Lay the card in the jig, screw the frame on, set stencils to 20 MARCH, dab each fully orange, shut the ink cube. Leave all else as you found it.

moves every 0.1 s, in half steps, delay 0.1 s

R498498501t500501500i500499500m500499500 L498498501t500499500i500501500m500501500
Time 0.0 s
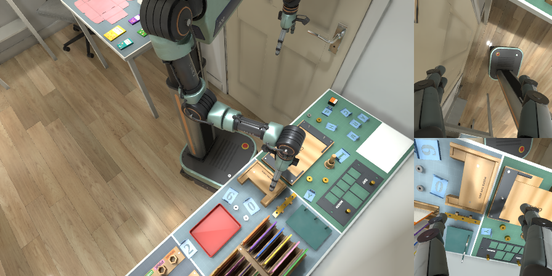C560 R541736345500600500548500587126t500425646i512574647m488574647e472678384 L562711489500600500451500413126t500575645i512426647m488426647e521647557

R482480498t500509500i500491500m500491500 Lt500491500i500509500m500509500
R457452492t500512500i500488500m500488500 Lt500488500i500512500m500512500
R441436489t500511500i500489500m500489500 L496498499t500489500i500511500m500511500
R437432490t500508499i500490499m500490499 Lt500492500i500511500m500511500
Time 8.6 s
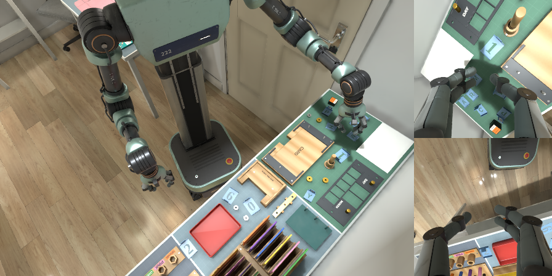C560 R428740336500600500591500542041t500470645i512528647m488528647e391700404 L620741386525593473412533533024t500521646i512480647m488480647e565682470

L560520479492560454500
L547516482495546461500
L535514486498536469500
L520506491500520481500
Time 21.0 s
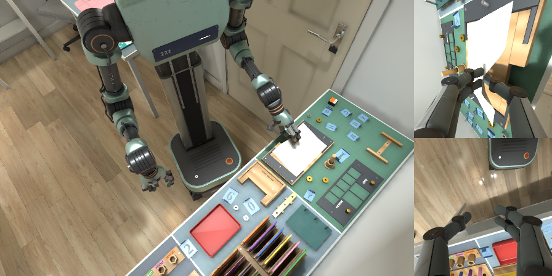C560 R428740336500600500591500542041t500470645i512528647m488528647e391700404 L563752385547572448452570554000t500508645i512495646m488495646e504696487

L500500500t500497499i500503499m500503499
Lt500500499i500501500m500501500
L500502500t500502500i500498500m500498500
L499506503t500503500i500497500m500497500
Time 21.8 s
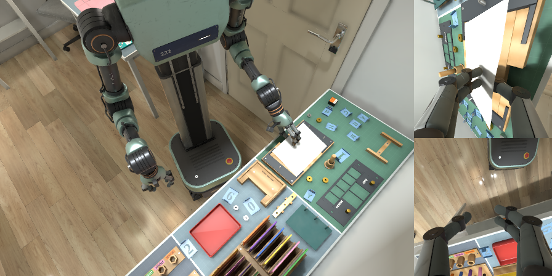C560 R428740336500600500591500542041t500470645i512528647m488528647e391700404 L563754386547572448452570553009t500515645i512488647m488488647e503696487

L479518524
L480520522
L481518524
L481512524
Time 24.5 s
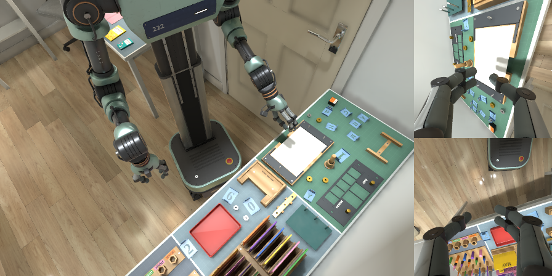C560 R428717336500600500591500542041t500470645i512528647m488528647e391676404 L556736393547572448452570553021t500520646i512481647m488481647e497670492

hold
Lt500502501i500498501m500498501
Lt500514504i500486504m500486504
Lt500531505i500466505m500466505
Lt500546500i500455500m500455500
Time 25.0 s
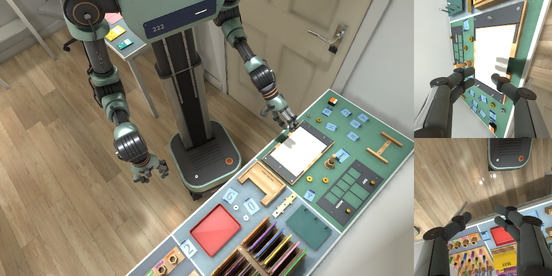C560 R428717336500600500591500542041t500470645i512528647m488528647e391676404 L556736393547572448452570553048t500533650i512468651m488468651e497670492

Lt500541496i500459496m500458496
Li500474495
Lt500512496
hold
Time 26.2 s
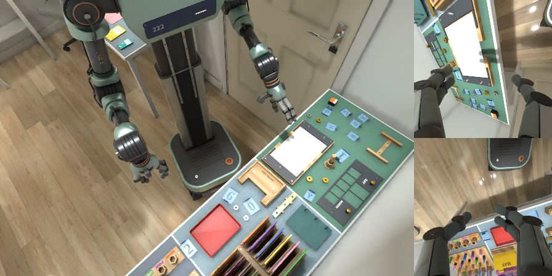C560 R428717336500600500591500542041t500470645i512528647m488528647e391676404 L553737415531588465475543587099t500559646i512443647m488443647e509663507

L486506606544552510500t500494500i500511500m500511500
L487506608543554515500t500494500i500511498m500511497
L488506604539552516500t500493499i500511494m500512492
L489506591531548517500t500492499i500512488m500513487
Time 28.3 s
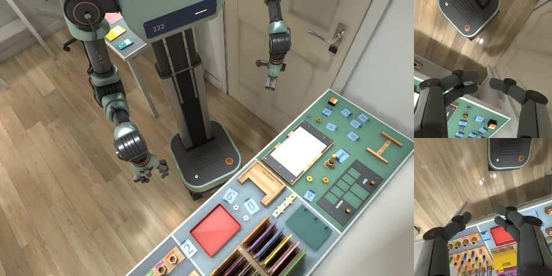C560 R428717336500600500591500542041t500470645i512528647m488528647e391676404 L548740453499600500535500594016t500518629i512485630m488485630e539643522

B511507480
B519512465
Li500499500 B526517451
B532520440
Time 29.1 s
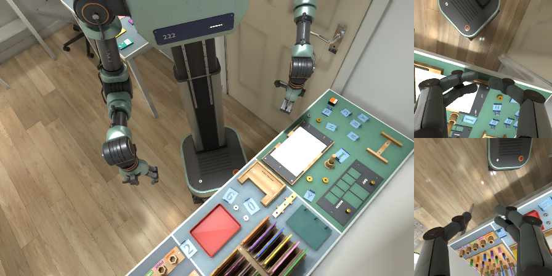C560 R417717332500600500599500515041t500470645i512528647m488528647e401676407 L564741411499600500559500581015t500517630i512484631m488484631e578643475

B533520437
B527517448
B520513461
B512508477
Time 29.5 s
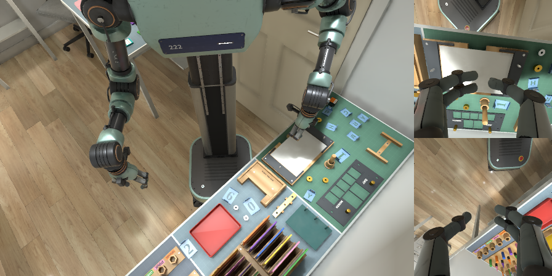C560 R410717330500600500600500497041t500470645i512528647m488528647e406676408 L568741382499600501572500569015t500517630i512484631m488484631e592643446

hold
hold
hold
hold
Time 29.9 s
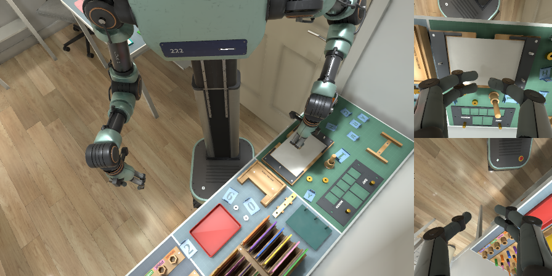C560 R408717331500600500600500495041t500470645i512528647m488528647e407676408 L568740379499600500574500567015t500517630i512484631m488484631e593643444

hold
hold
hold
hold
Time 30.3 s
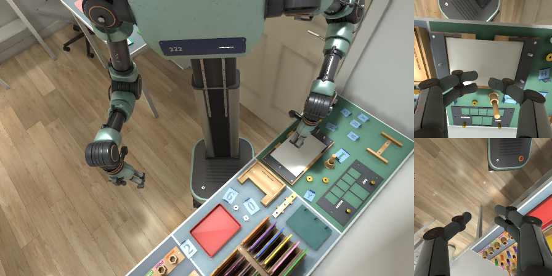C560 R408717330500600500600500495041t500470645i512528647m488528647e407676408 L568741379499600500574500567015t500517630i512484631m488484631e593643443

hold
hold
hold
hold
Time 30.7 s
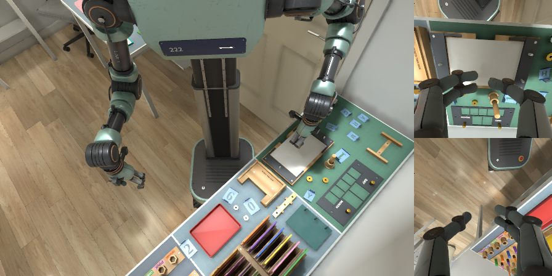C560 R408717331500600500600500495041t500470645i512528647m488528647e407676408 L568740379499600500574500567015t500517630i512484631m488484631e593643443

hold
hold
hold
L515508469
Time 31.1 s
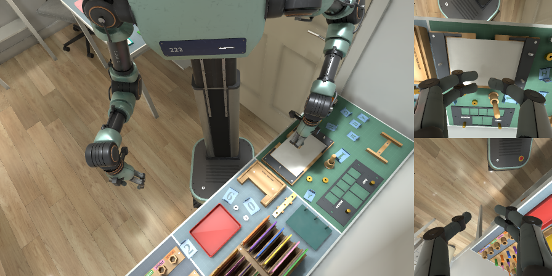C560 R408717330500600500600500495041t500470645i512528647m488528647e407676408 L568740379499600500574500567015t500517630i512484631m488484631e593643443

L532520434
L542526413
L546528406
L548528407
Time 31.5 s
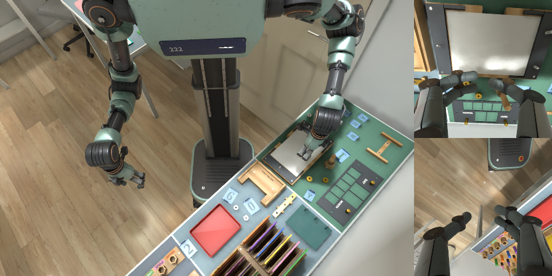C560 R408717330500600500600500495041t500470645i512528647m488528647e407676408 L576746362499600501574500567015t500517630i512484631m488484631e592652431

L553528409
L560526424
L574528432
L583528441
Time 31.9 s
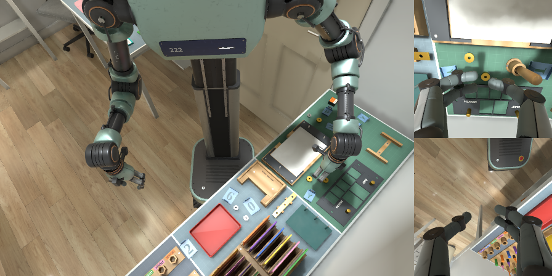C560 R408717330500600500600500495041t500470645i512528647m488528647e407676408 L590752344499600501574500567015t500517630i512484631m488484631e590660416

L590528449
L587524457
L578522462
L562518470499500496500
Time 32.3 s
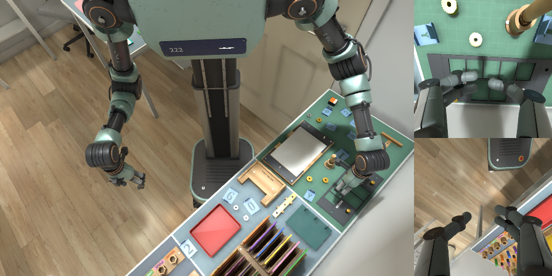C560 R408717330500600500600500495041t500470645i512528647m488528647e407676408 L609758333499600501574501567015t500517630i512484631m488484631e590661400

L546512480
L526506489
hold
hold
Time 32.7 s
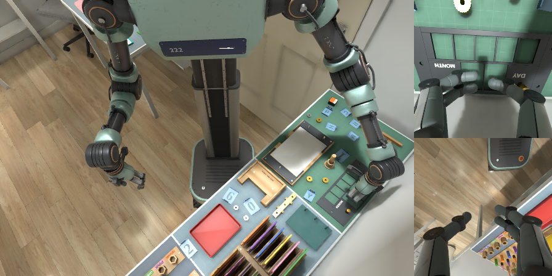C560 R408717330500600500600500495041t500470645i512528647m488528647e407676408 L615761330500600500574500567015t500517630i512484631m488484631e589661394

hold
hold
hold
L499496503
hold
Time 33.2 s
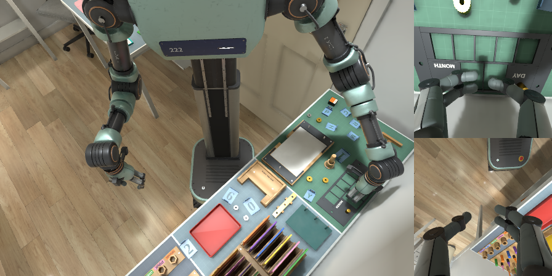C560 R408717330500600500600500495041t500470645i512528647m488528647e407676408 L615760330500600500574500567015t500517630i512484631m488484631e589661394

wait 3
L499498503
hold
hold
L498514501498500501500
L498530501
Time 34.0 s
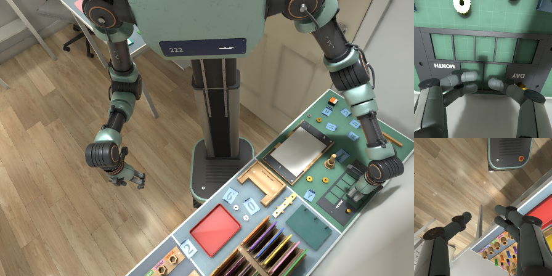C560 R408717330500600500600500495041t500470645i512528647m488528647e407676408 L615762331500600500574500567015t500517630i512484631m488484631e589662393

L498532501
L498524501
L499514503
hold
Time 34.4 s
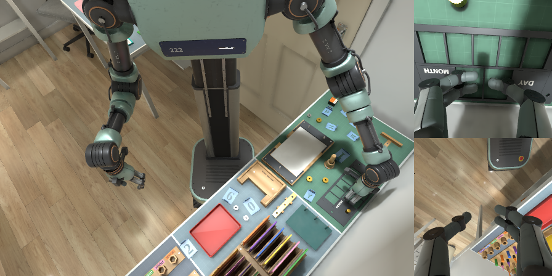C560 R408717330500600500600500495041t500470645i512528647m488528647e407676408 L615767330500600500574500567015t500517630i512484631m488484631e586663389

hold
hold
Lt500501500
Lt500495500i500505500m500505500
hold
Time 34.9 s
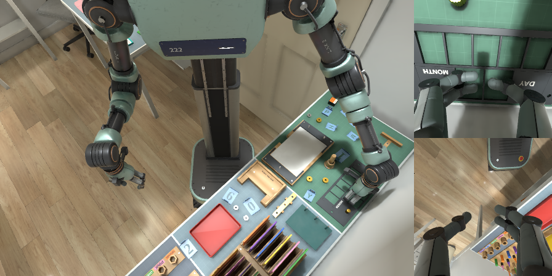C560 R408717330500600500600500495041t500470645i512528647m488528647e407676408 L615767330500600500574500567014t500516629i512485631m488485631e586663389

L499498503i500505500m500505500
Lt500496500i500505500m500505500
Li500505500m500505500
Lt500497500i500505500m500505500
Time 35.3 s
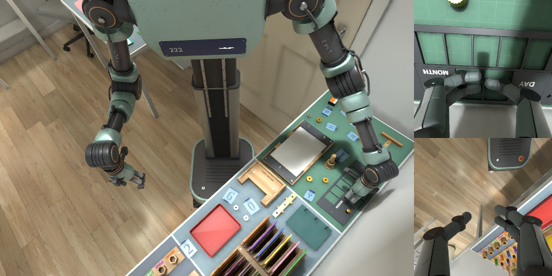C560 R408717330500600500600500495041t500470645i512528647m488528647e407676408 L615767331500600500574500567002t500510630i512491631m488491631e586663389

Lt500496500i500505500m500505500
Lt500496500
Lt500498498i500502498m500502498
hold
hold
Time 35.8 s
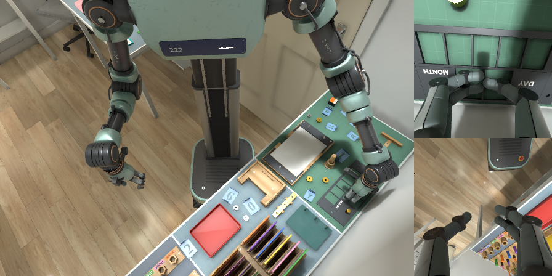C560 R408717330500600500600500495041t500470645i512528647m488528647e407676408 L615767330500600500574500567000t500509629i512494630m488494630e586663389

Lt500497498i500503499m500503499
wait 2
L499496503
L499490503
L501482502
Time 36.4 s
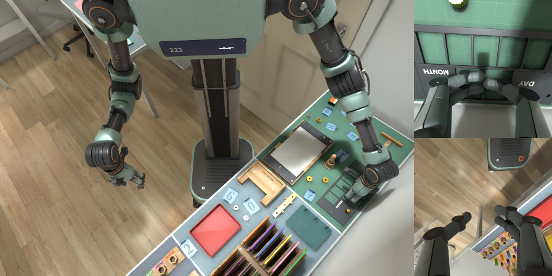C560 R408717330500600500600500495041t500470645i512528647m488528647e407676408 L615767331500600500574500567000t500509629i512494631m488494631e586663390

L500474500t500495497i500504498m500504498
L499456503
L497436503
L494420508t500494496i500505497m500505497
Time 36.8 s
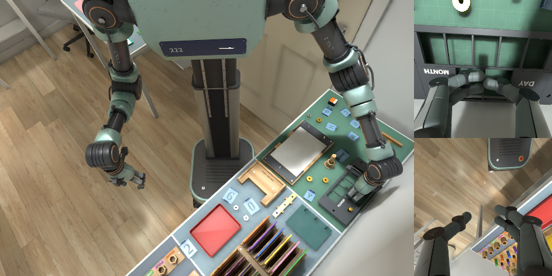C560 R408717330500600500600500495041t500470645i512528647m488528647e407676408 L615758331500600499574500567000t500509629i512495631m488495631e591660396

L488410515
L482408521t500493496i500506497m500506497
L474412528501500502500
L458434544t500492495i500507496
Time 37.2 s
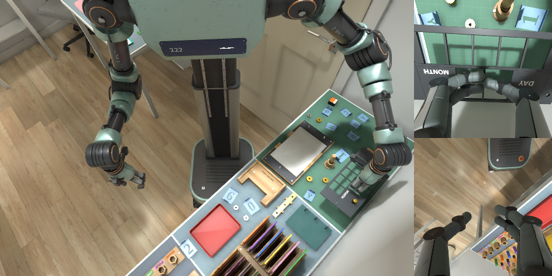C560 R408717331500600500600500495041t500470645i512528647m488528647e407676408 L611739335500600500574500567000t500509630i512495631m488495631e604647407

L442462558t500491494m500507496
L433484568
L431496571t500490493i500508495m500508495
L430500573
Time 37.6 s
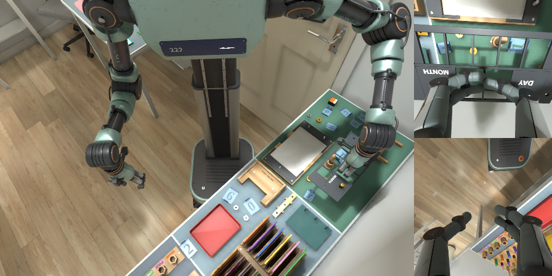C560 R408717330500600500600500495041t500470645i512528647m488528647e407676408 L598735348500600500574500567000t500509630i512495631m488495631e611635415

L430500573
L431502571t500488492i500509494m500509494
L433504570
L436514567502500499500i500510494m500510494
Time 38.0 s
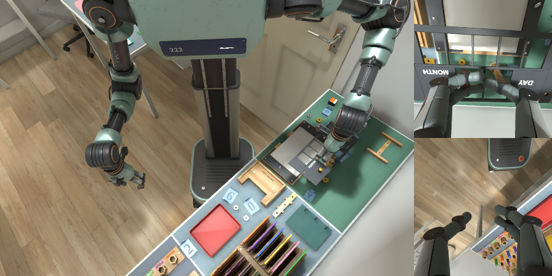C560 R408717330500600500600500495041t500470645i512528647m488528647e407676408 L583736363500600499574500567000t500509630i512495631m488495631e609633425

L444526558504500499500
L454538546504500499500t500487490i500511492m500511493
L465546533503500497500
L476550521503500497500
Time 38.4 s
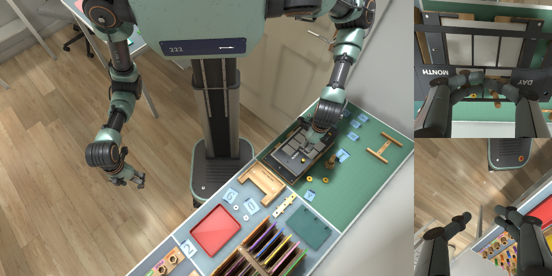C560 R408717331500600500600500495041t500470645i512528647m488528647e407676408 L574744374502600502574498567000t500509630i512495631m488495631e593646439

L482548515
L490540508502500499500
L497532503
L500518500
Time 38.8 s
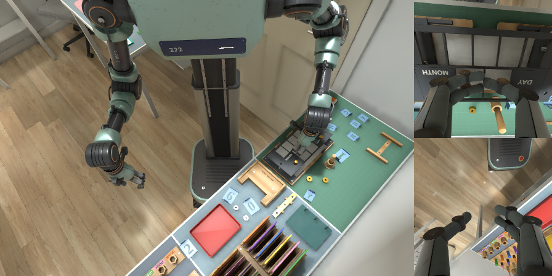C560 R408717330500600500600500495041t500470645i512528647m488528647e407676408 L571753375502600503574496567000t500509630i512495631m488495631e582654441

hold
hold
hold
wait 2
L501498502499500498500
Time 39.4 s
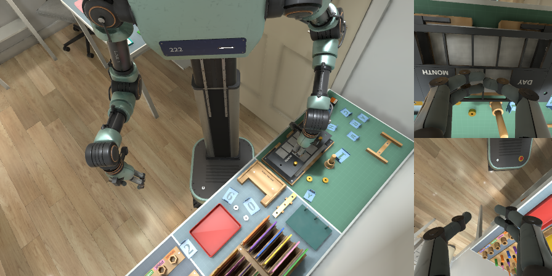C560 R408717331500600500600500495041t500470645i512528647m488528647e407676408 L571754375502600503574496567000t500509630i512495631m488495631e581655441

hold
L500498500
hold
hold
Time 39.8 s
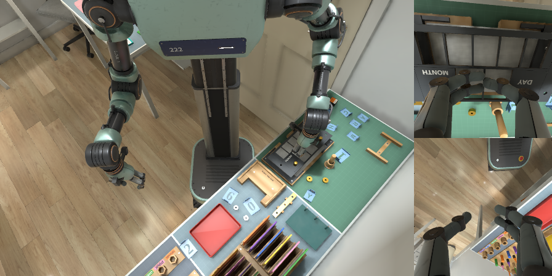C560 R408717331500600500600500495041t500470645i512528647m488528647e407676408 L571754375503600503574496567000t500509630i512495631m488495631e581655441

hold
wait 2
L499502503
L499506503
L498508501
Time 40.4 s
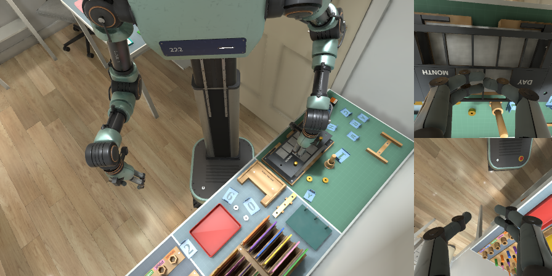C560 R408717331500600500600500495041t500470645i512528647m488528647e407676408 L571754375503600503574496567000t500509630i512495631m488495631e580655441

L498510501
L499510503
L501510502
L501510502
